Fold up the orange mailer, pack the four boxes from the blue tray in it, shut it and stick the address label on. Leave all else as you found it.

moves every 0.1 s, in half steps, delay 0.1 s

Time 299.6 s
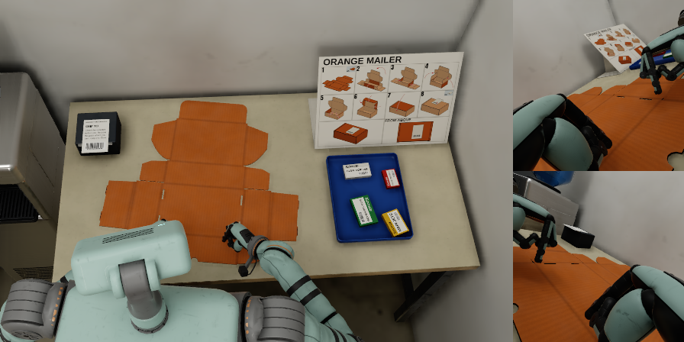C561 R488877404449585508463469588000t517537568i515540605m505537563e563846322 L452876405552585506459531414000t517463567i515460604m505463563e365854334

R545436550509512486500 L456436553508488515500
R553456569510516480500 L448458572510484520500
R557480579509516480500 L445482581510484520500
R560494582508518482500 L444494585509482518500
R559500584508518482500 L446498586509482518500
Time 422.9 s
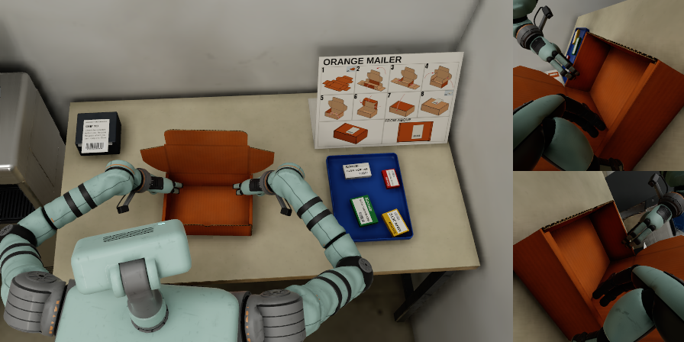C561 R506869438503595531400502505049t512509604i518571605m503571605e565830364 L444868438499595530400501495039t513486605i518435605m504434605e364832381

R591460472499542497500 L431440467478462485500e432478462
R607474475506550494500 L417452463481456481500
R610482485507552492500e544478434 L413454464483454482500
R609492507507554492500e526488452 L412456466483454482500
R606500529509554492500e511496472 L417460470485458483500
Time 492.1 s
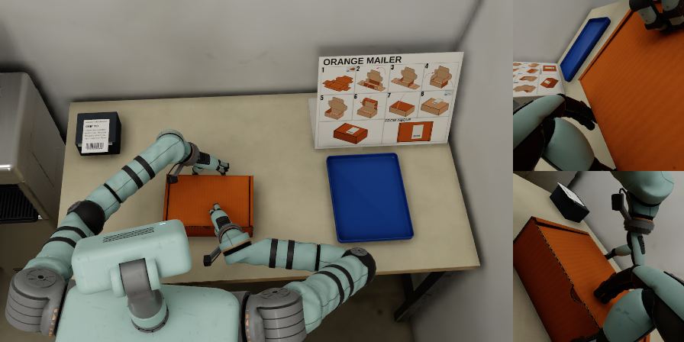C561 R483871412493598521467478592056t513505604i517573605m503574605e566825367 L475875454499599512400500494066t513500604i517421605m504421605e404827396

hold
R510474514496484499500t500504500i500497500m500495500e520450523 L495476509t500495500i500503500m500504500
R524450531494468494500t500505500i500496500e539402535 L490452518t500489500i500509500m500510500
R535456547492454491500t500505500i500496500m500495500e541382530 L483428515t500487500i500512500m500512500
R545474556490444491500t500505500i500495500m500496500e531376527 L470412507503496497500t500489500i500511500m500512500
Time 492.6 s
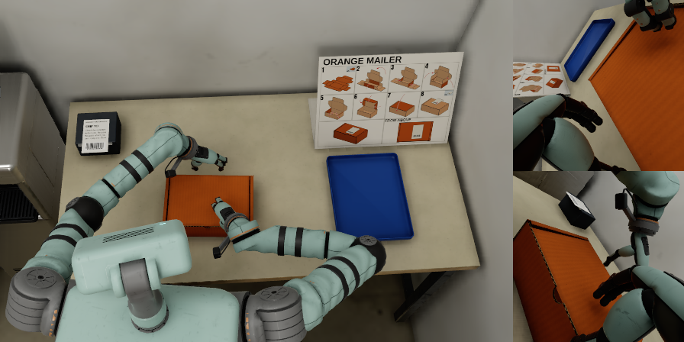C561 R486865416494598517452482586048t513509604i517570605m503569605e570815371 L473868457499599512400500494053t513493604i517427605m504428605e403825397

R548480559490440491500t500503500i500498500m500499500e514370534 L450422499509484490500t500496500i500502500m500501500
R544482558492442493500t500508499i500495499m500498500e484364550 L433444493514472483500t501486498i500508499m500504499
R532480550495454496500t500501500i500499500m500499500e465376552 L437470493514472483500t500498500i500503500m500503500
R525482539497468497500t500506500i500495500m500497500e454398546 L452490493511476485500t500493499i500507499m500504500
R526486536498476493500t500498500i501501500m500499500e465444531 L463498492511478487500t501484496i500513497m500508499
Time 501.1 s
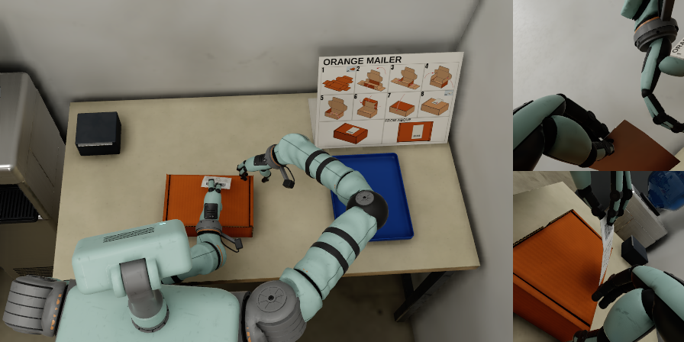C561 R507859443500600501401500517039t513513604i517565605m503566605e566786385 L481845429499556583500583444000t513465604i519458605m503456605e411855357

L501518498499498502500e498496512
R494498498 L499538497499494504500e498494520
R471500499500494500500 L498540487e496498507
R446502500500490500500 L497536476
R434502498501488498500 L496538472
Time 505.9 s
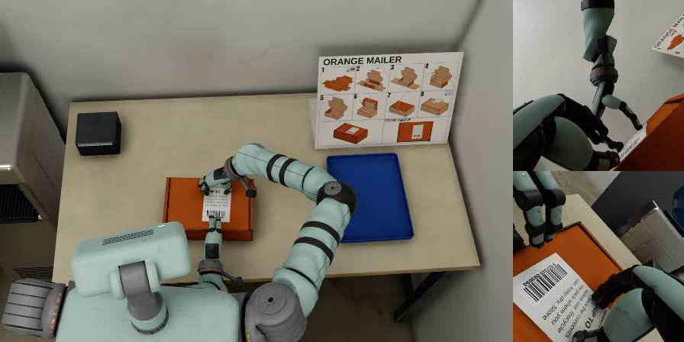C561 R481868437500600501400500501040t512513604i518566605m503565605e551792395 L481865410496556583500583444020t513477605i518444605m503445605e409858347

Rt497501500m500504502
hold
hold
R500508479t499500501 L463482511500514500500t500505500i500494501m500493501
R502510461 L428466521500526500500t500511500i500489501m500488501
R499510456t502499501m501504502 L412466525498526499500t500516500i500485500m500484500
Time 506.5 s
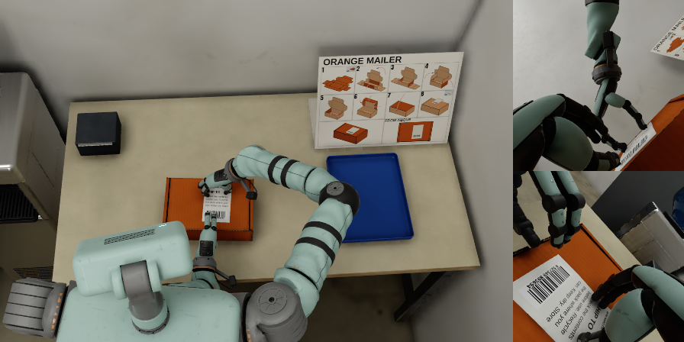C561 R481868434499600502400499501039t507514604i518565605m503566605e552792394 L476863411502556583496583444026t513480605i518441606m503441605e403859349

R499510456t504499500e512488495 L408474525498518499500t500515500i500486500m500485500e382472542
R502510454t504500500i500501500m501503501 L408482525498510499500e392466535
R503510457t504500500 L410488526496504499500e403462522
R503510457t505500500m501502501 L410490526496502501500e409454517
R503510457 L410492526494502500500
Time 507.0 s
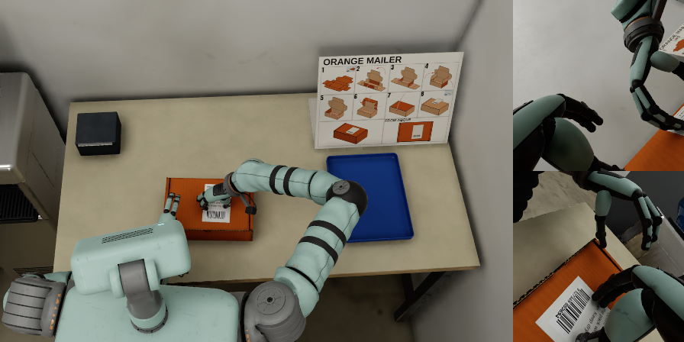C561 R481868424499600502400499501041t510513604i518566605m503568605e556788393 L451857419513559580489581442059t513496605i518425606m503424606e371851358

R503508459m501501501 L408492525494502500500
R501508463 L407492527496502501500
R502508475m501500501 L409490528496502501500
R502504488 L417492524494502500500
R502484492 L450494513
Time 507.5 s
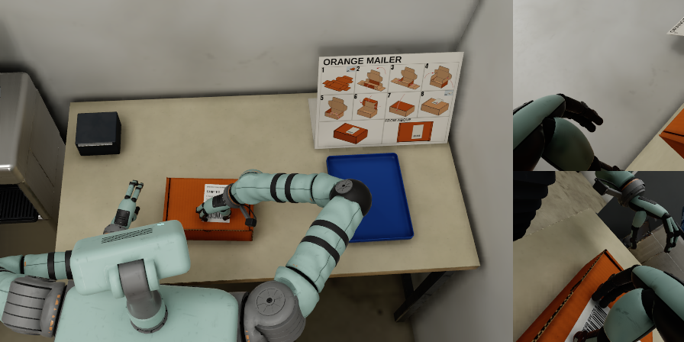C561 R480869417500600502400500500041t512513604i517566605m503567605e558784392 L426856426516564576487577438060t513497605i518425606m503424606e347833361

R508462494498502499500m501500501 L484496503
R530448499499510502500t499500500m500499500
R555446499501520504500 L501496498
R570450499501526504500m499499499e559458447
R575456501500528506500e556462442
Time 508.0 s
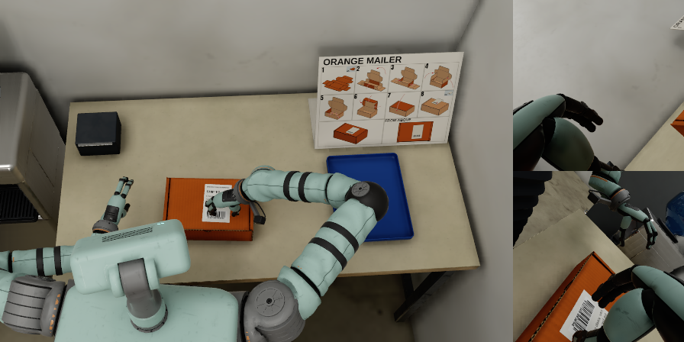C561 R489858416498600502401498511040t513513604i517566605m504567606e565777386 L422856427516564575487577437060t513497605i518425606m503424606e342827360

R575456501500528506500e554468437
R575456501501530504500e551476432
R575456501501530504500e546478429
R571460500500526506500e538484432
R544474499501516504500
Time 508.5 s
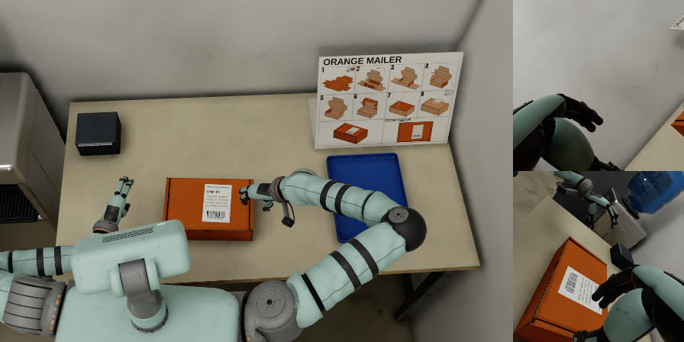C561 R510846417493600504408492538040t513513604i517566605m503566605e580768368 L422856427516564575487577437060t513497605i518425606m503424606e342827360

R513490498
hold
hold
hold
hold
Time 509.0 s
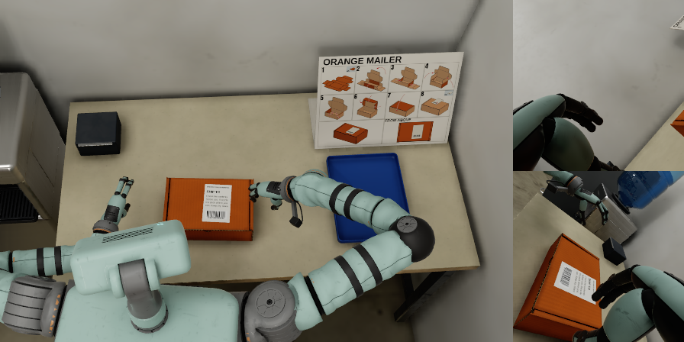C561 R513844418492600504410491542040t513513604i517566605m503566605e583767362 L422856427516564575487576437060t513497605i518425606m503424606e342827360

hold
hold
hold
hold
L501498498
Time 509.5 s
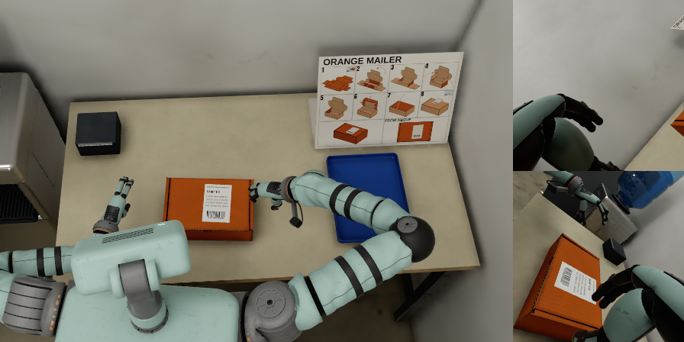C561 R513844417492600504410491542040t513513604i517566605m503566605e583767362 L422856427515564575487577437060t513497605i518425606m503424606e342827360

hold
hold
hold
hold
hold
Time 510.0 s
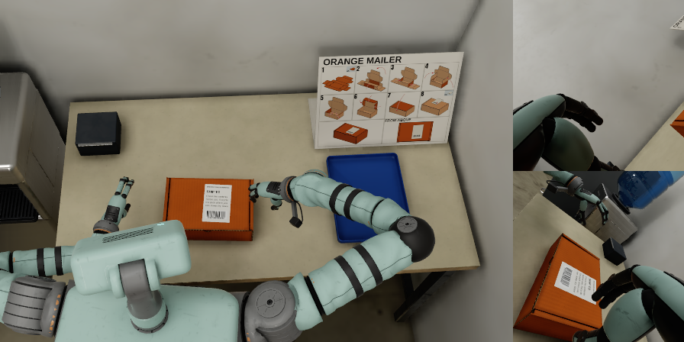C561 R513844417492600504410491542040t513513604i517566605m503566605e583767362 L422856427515564575487577437060t513497605i518425606m503424606e342827360

done
